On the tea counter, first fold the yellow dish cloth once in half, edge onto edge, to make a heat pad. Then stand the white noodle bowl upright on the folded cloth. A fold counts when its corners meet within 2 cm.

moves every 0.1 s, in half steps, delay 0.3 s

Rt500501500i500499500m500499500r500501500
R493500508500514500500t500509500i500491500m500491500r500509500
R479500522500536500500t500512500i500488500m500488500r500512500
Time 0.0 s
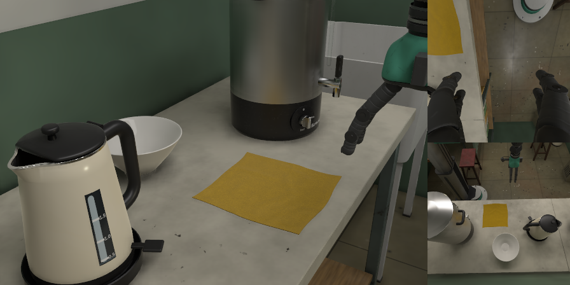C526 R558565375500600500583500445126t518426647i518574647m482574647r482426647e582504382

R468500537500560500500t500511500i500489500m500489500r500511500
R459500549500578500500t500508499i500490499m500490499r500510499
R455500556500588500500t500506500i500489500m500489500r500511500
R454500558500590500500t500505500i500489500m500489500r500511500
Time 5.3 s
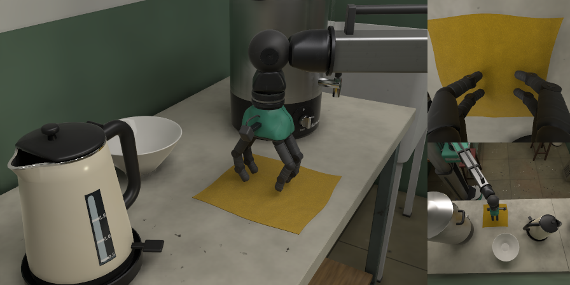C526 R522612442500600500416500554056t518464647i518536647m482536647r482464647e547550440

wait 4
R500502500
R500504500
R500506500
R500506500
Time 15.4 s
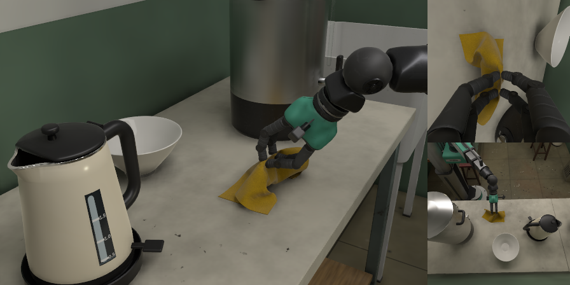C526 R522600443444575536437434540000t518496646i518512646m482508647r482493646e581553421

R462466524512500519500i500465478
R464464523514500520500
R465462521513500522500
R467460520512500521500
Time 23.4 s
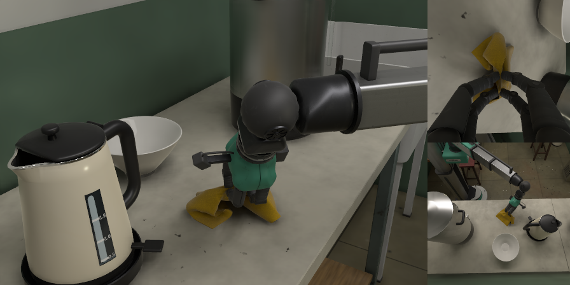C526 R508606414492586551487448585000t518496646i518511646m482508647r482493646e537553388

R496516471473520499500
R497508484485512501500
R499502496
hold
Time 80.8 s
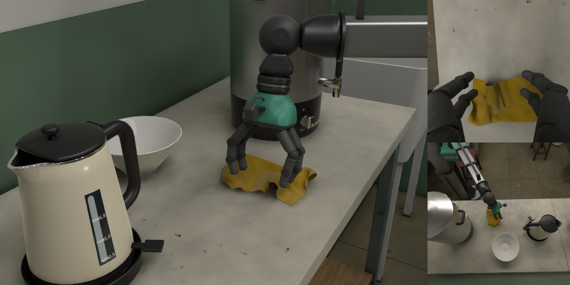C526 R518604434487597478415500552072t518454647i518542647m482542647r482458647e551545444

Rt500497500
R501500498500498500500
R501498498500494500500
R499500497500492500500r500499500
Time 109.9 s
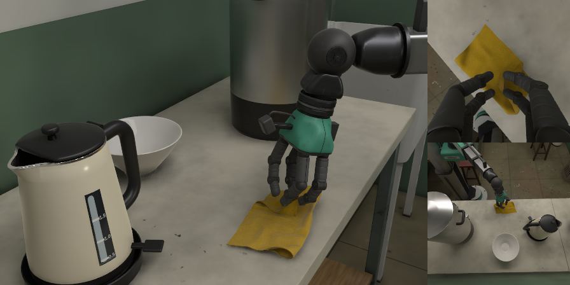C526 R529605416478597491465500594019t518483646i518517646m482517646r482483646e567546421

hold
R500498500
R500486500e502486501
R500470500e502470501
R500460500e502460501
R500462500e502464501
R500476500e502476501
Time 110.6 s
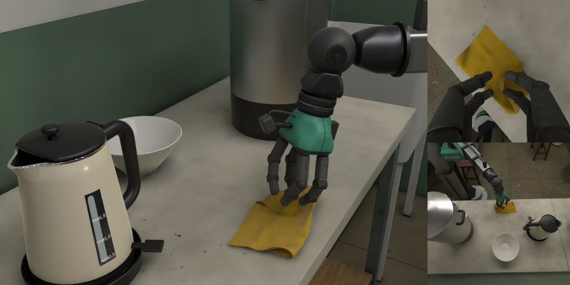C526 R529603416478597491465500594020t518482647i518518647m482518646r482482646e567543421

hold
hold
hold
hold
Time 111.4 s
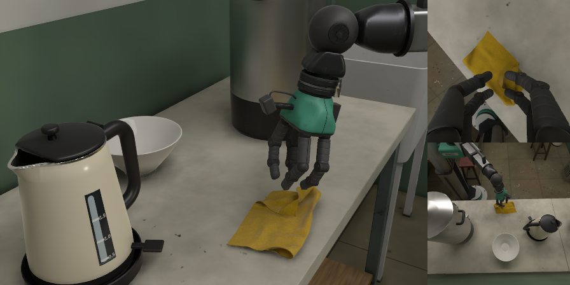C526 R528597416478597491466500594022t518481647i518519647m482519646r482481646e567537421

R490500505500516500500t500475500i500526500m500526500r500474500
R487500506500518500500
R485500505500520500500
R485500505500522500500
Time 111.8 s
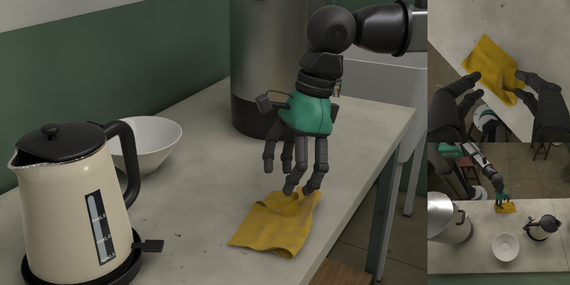C526 R527597417477597493474500596076t518453647i518545647m482545647r482455647e566537421

R485500505500522500500
R485500505500522500500
R487500506500520500500
R487500506500518500500
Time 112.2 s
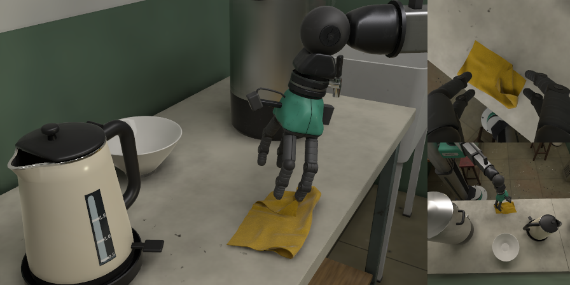C526 R524597418476597497490501599093t518445647i518554647m482555646r482446647e563537420

R488500504500516500500
R490500503500514500500
R495500502500510500500
R497500501500506500500
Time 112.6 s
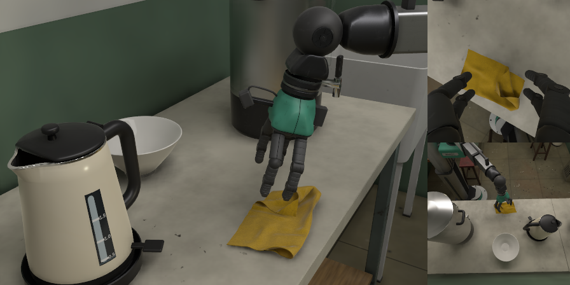C526 R521597419476597500504501600093t518445647i518554647m482555646r482446647e560537419

hold
hold
R500502500
R500510500e501512498
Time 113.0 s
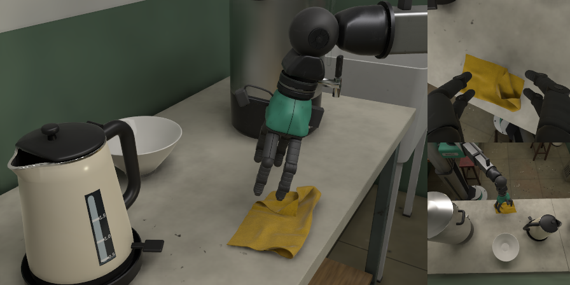C526 R520597419476597501509501600093t518445647i518554647m482555646r482446647e560537419

R500526500e501526498
R500542500e498538499
R498550499e498544499
R500548500e498544499
R500540500e503540499
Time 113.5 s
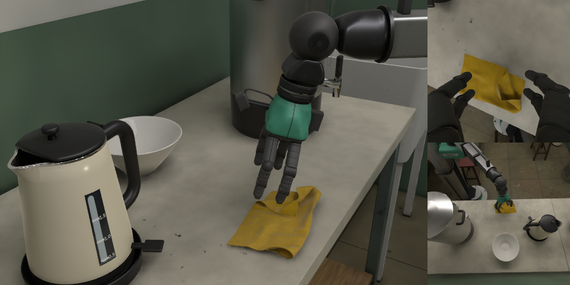C526 R520601419476597501509501600093t518445647i518555647m482555646r482446647e560542419

R500522500e503522499
hold
hold
hold
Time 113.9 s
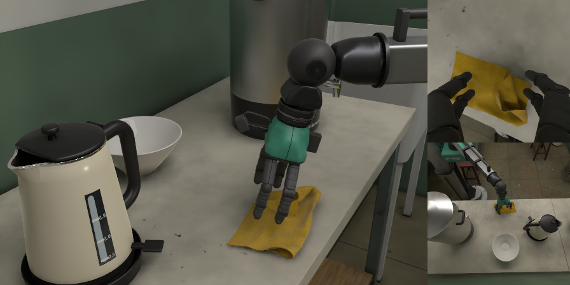C526 R520610419476597501509501600093t518445647i518555647m482555646r482446647e559551419

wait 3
R500502500
R500506500
R500506500
R500506500
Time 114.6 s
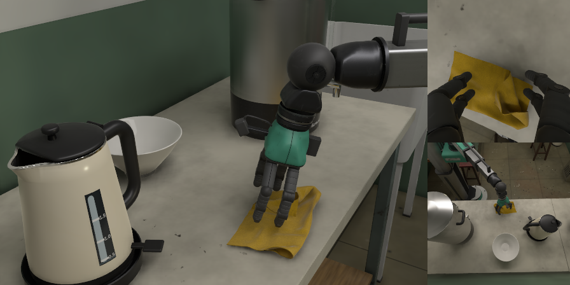C526 R520610419476597501509501600093t518445647i518555647m482555646r482446647e559550419

R500508500
R500510500
R500510500
R500510500
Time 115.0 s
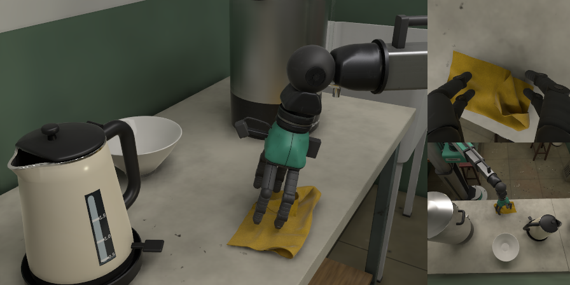C526 R520611419476597501509501600093t518445647i518555647m482555646r482446647e559552419

R500510500
R500508500
R500500500500500500500
hold
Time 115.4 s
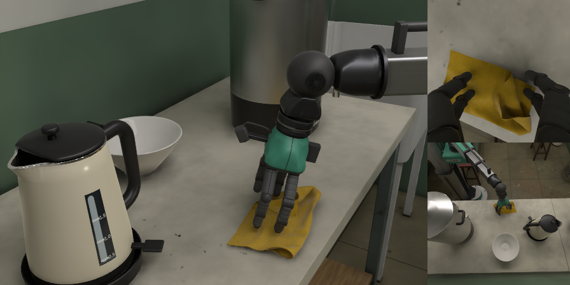C526 R520614419476597502509501600093t518445647i518555647m482555646r482446647e559554419

Rm500501502
hold
hold
R499502502t500498500i500502500m500503501r500498501
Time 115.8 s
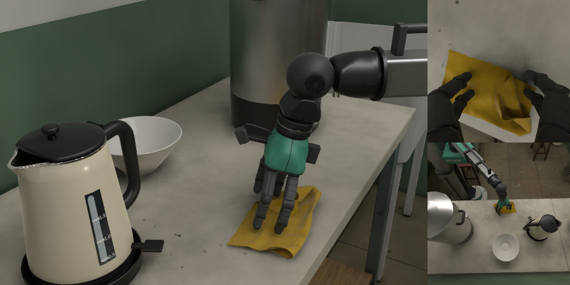C526 R520614419477597502509500600093t518445647i518555647m482555646r482445646e559554419

R499502504498502499500t500490500i500511500m500513500r500488500
R498502506499502497500t500485501i500517500m500522499r500479500
R498504506t500488500m500523497r500477498
R497504503t500493500m500517496r500476496
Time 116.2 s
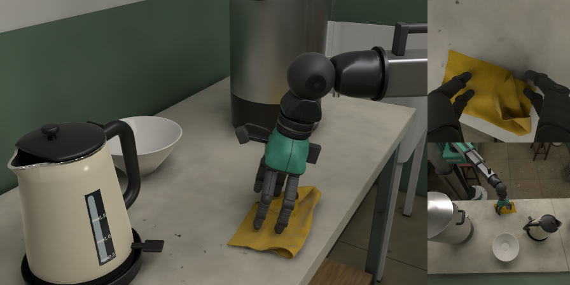C526 R520614420477597503510499600100t518442647i518558647m482557647r482443647e559554419

R498502506t500497499r500484494
R497502509500500500500m500509497
R499500508m500505498r500496498
R500500506m500500499r500503501
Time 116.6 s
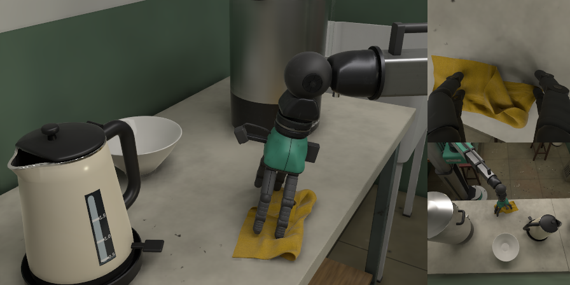C526 R520614421478598503510500600126t518429647i518572647m482577645r482421645e558554420

R502498507501500498500m500496501r500509503
R502500507m500495502r500510503
R500500506m500494502r500507502
R501500504498500499500m500494502r500506502
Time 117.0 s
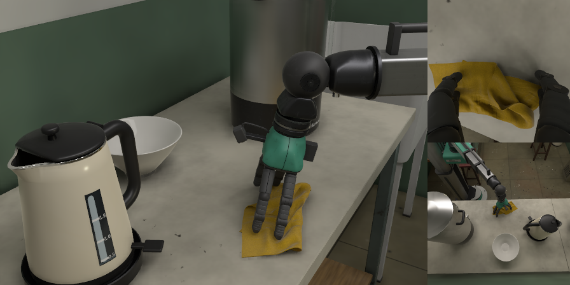C526 R520614423479598503510500600126t518428646i518572647m482580644r482421645e558554421

Rm500494502r500507502
Rm500494502r500506502
R500502500m500493502r500505502
Rm500493502
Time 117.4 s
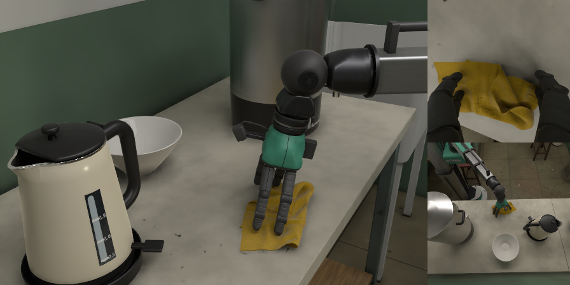C526 R520614424480598502510500600126t518428646i518572647m482576645r482427646e558554423

Rm500493502
Rm500492503r500505502
Rr500506502
R499500497m500492503
R499490497m500491503e501490498
R498474499m500491503e501474498
R500458500m500494502r500502501e503462499
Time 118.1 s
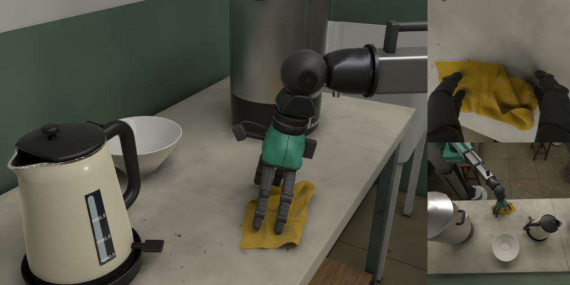C526 R520614424480598502510500600126t518428646i518572647m482574645r482427646e557554423

R500448500m500503499r500498499e504456499
R500448500m500505499r500496499e503456499
R500454500e501456498
R500466500m500503499e498466499
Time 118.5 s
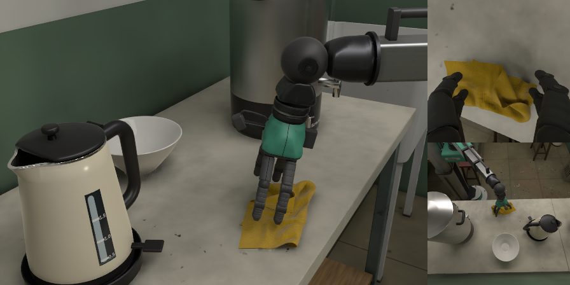C526 R520607424479598502510500600126t518428647i518572647m482566648r482431648e558546423

hold
hold
hold
hold
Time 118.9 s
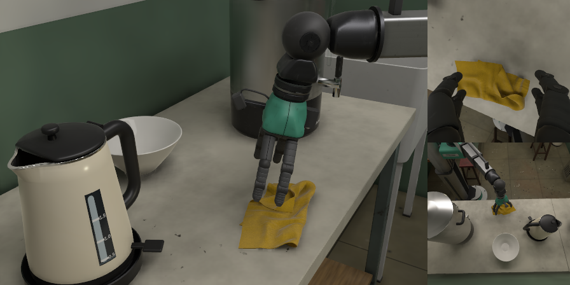C526 R520599424480598502510500600126t518428646i518572647m482571647r482428647e558539423

R501500498500502500500t500502500i500499500m500498500r500502500
R499500496500504500500t500511500i500491500m500490500r500510500
R496500492500508500500t500513500i500489500m500488500r500512500
R495500490502514501500t500510500i500490500m500489500r500511500
R494500487502518501500t500506500i500490500m500489500r500511500
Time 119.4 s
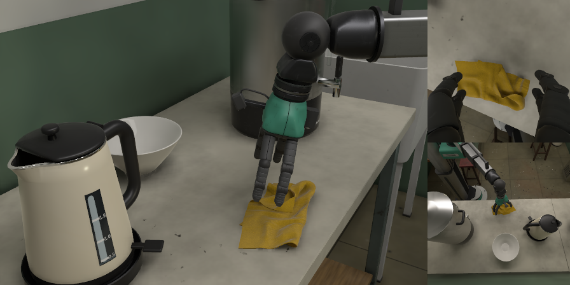C526 R520600423480598502511500599126t518429647i518571647m482570647r482429647e558540422

R493500485500522500500t500504500i500490500m500489500r500511500
R493500483500526500500t500504500i500490500m500489500r500511500
R492500480499528502500t500506500i500490500m500489500r500511500
R491498478499528502500t500507500i500490500m500488500r500511500
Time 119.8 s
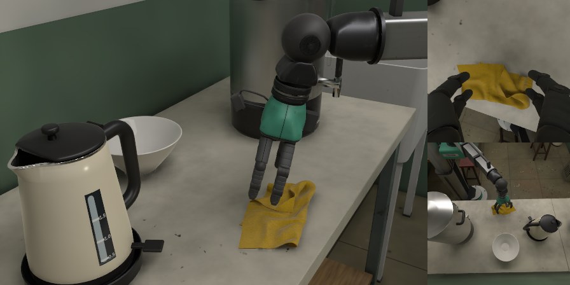C526 R519600421480598505522500598098t518443647i518557647m482555647r482444647e556540418

R489500477502530501500t500508500i500489500m500488500r500511500
R490500475502532501500t500509500i500489500m500488500r500512500
R490500475500534500500t500509500i500488500m500488500r500512500
R489498477499534502500t500509500i500488500m500488500r500512500
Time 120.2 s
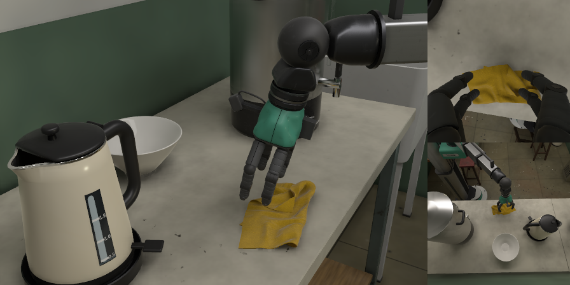C526 R517600417481598509542500591079t518450647i518545647m482542647r482458647e554540412

R490498475501534503500t500511500i500488500m500488500r500513500
R490500475500532500500t500512500i500488500m500494500r500506500
R489500477500532500500t500512500i500494500m500495500r500506500
R490500480500530500500t500509500i500498500m500499500r500502500
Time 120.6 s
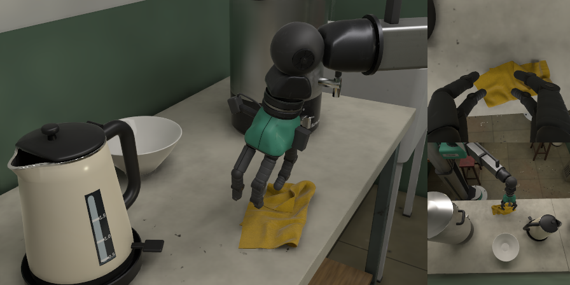C526 R515599411483597514564500577054t518461647i518531647m482528647r482472647e550539404

R491500478502528501500t500506498i500488496m500488496r500512496
R492500482502526501500t500503500i500498500m500499500r500501500
R493500485499522502500t500505499i500492498m500493498r500506498
R495498485499518502500t500511497i500488496m500489496r500512496
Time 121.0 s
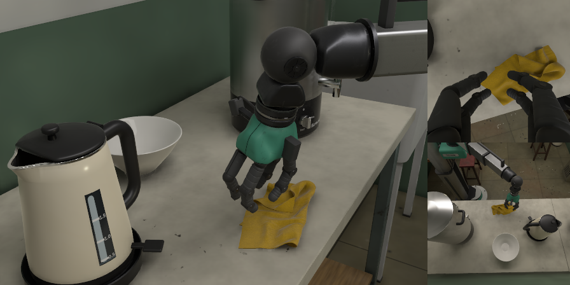C526 R513599406486597518580500560032t518475647i518523647m482522647r482478647e545540398

R494500487500516500500t500501500i500501500m500501500r500499500
R496500492500512500500i500507502m500507502r500493502
R498500495500506500500t500495502
hold
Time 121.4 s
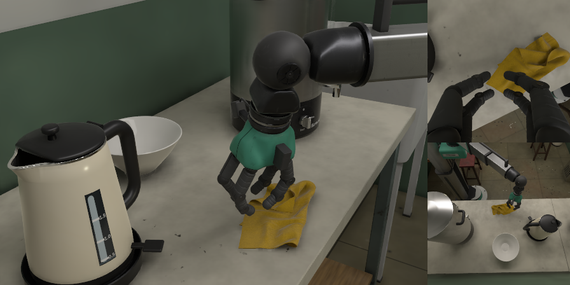C526 R512599403489597521589501546012t518484644i518511644m482511643r482489644e543540394

hold
hold
R499504502
R500518500e499518502
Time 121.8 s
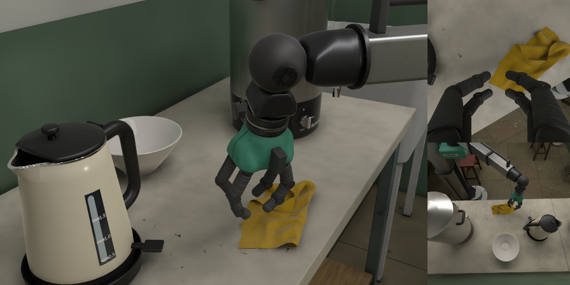C526 R511599402490597521591500542026t518479646i518521647m482520646r482480646e542540393

R500534500e500534500
R500546500e499542502
R500546500e499544502
R500538500e500538500
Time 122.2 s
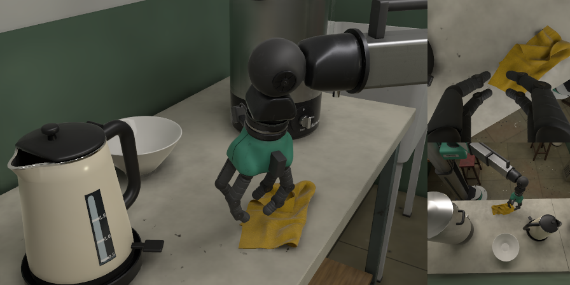C526 R511603402490597521591500542026t518479646i518521647m482520646r482479646e542543393

R500520500e500520500
hold
hold
hold
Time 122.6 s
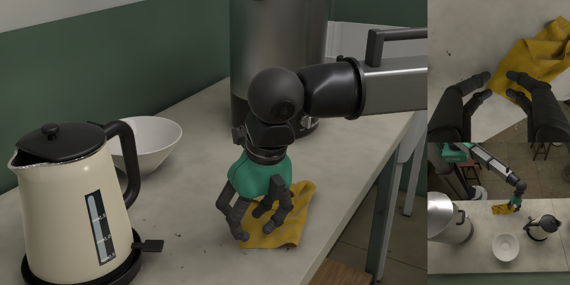C526 R511611402490597521591500542026t518479646i518521647m482520646r482479646e542551393

R500502500
R500504500
R500506500
R500506500
R500508500
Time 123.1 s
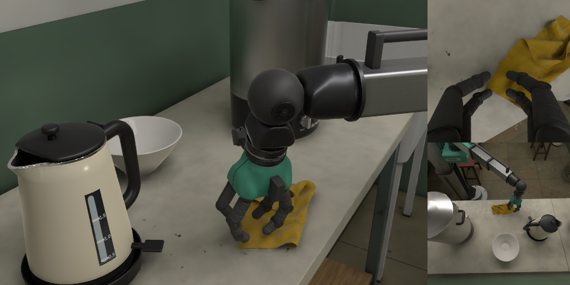C526 R511611402490597521591500542026t518479646i518521647m482520646r482479646e542551393

R500508500
R500508500
R500508500
R500508500
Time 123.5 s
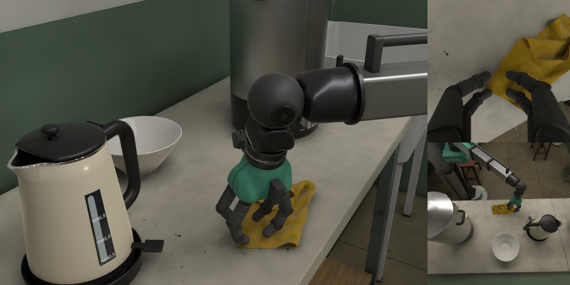C526 R511613402490597521591500542026t518479646i518521647m482520646r482479646e542553393

R500500500
Rm500501501
Rm500502501r500500501
hold
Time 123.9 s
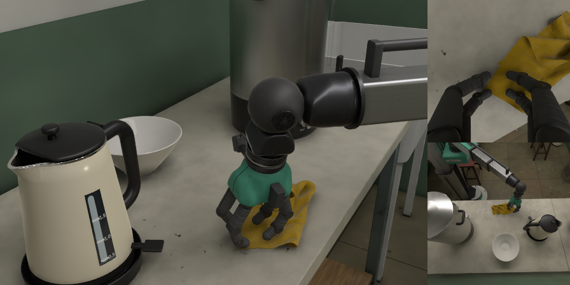C526 R511614402489597521591501542026t518479646i518521647m482520646r482479646e542554393

Rm500502501
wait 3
R500502500
hold
Rr500499501
Rm500503502
hold
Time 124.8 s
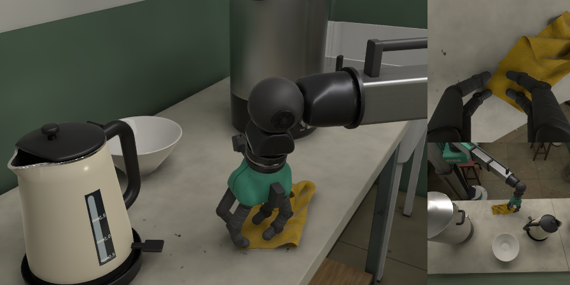C526 R511614402490597521591501542026t518479646i518521647m482520646r482479646e542554393

Ri500499500m500502502r500500501
R500502500t500504500i500495500m500496501r500505500
R502502501
R504502501t500504500i500495500m500495500
R504502501t500504500i500495500m500495500r500505500
R504502501t500504500i500495500
R506500502t500504500i500495499m500496500r500504500
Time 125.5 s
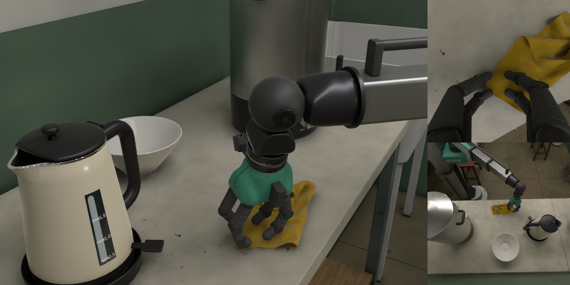C526 R512614403490597521591500542018t518483646i518516647m482517646r482482646e543554394

R506500502t500504501i500495500m500496501r500504501
R506500502t500504500i500495500m500497501r500504501
R506500502t500505500i500496500m500496500r500504500
R505502504t500506500i500495500m500496500r500505500
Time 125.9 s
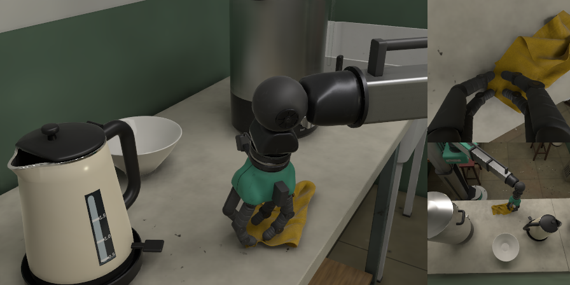C526 R513614403490597521591501542007t518488647i518511646m482512646r482485646e544554394

Rt500505500i500495500m500496500r500505500
R504500501t500505500i500495500m500496501
Rt500506499i500493499m500496500r500504500
Rt500507499m500496500r500504500
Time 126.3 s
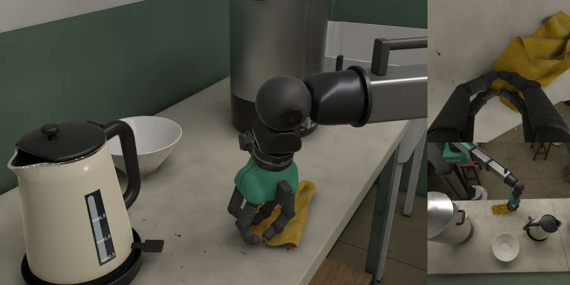C526 R514614404489597521591501542000t518493647i518507647m482508646r482488646e545554395

Rm500495500r500505500
hold
Rt500505498m500495500r500506500
Rt500509496i500488495m500493497r500508497
Rt500517491i500476487m500482490r500520490
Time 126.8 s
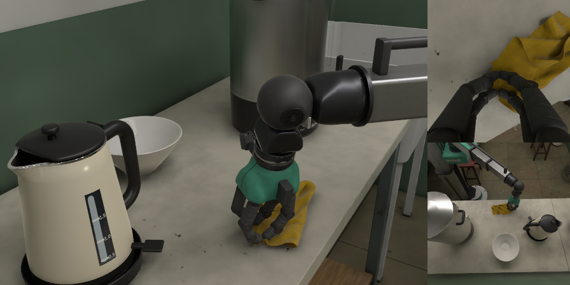C526 R514613404489597521591501542000t518495649i518507649m482505647r482489647e545554395

Rt500525485i500464477m500470480r500531481
R498502499t500529481i500459471m500465475r500536476
Rm500465475r500536477
Rt500528482
Ri500459471
hold
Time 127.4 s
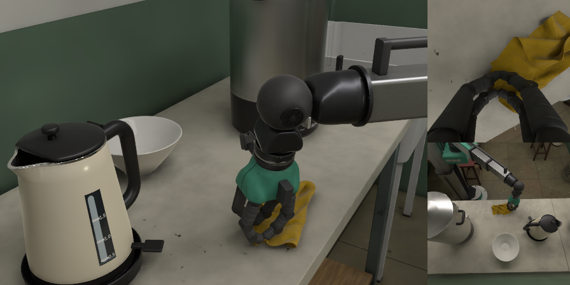C526 R514614404490597521591500542000t518497647i518506648m482504646r482491646e545554395

hold
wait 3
Rm500468477
hold
hold
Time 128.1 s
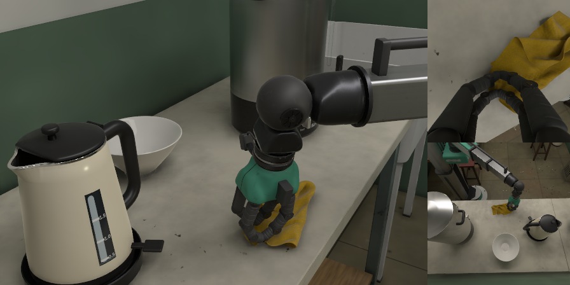C526 R514614404490597521591500542000t518497647i518506648m482502645r482493646e545554395

Rr500533478
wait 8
R500492500e500492500
R500476500e500476500
R500464500e500464500
R500462500e500462500
R500472500e500472500
hold
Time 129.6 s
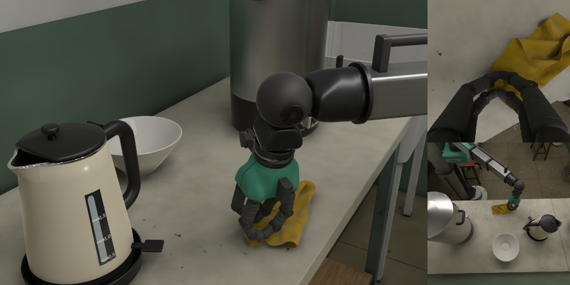C526 R514610404490597521591500542000t518497647i518506648m482502645r482493646e545549395

Rt500501498i500494496m500498499r500502499
Rt500500498i500495497m500500499r500501500
Ri500495496m500499499r500501499
Rt500505496i500492495m500495497r500505497
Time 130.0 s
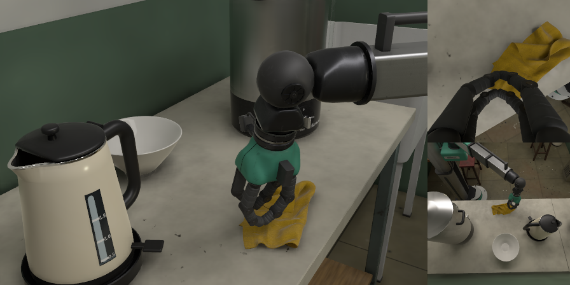C526 R514606404490597521591500542000t518497647i518506648m482502645r482493646e545546395

R504500501t500503498i500494497m500496499r500503498
R513500507i500495498m500497499
R522500510502500501500i500495498r500503499
R531500513
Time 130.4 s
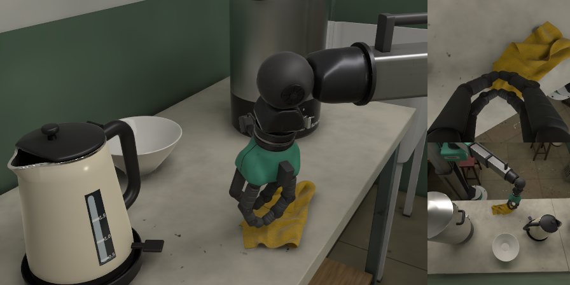C526 R514606404490597521591500542000t518494646i518506647m482504645r482492646e545546395

R537500515
R540500519
R538500518i500495498
R529500513
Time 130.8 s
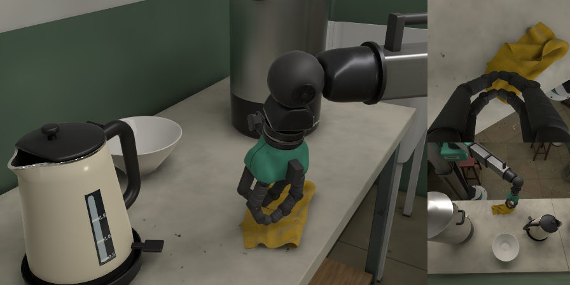C526 R520606406489597522591500542000t518494646i518506647m482504646r482491646e552546397

R520500509t500502499
hold
Ri500496498
hold
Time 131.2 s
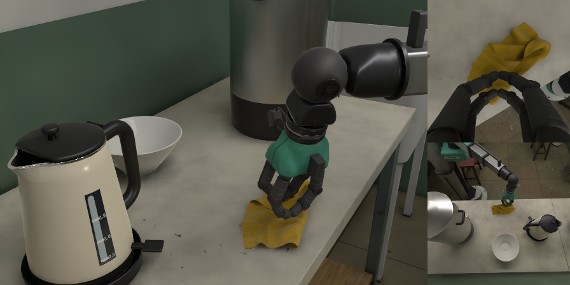C526 R527606409489597522591501542000t518494646i518506647m482504646r482491646e559546400

hold
R495500507501494498500t500501499i500498498m500498499r500502499
R489500513500486500500t500487502i500512502m500513502r500489502
R483500517500478500500t500472502i500533502m500534502r500470502
R480500520500474500500t500462501i500543501m500541501r500461501
